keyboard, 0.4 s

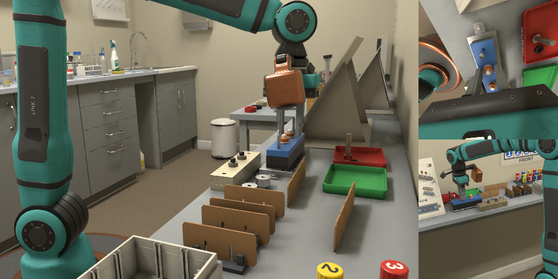R 170 176 771, -3 100 -6, 91 0 -42, 28. Camera 244, -1 24 97, 100 4 0

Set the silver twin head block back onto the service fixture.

> a6 r29 s5 x1
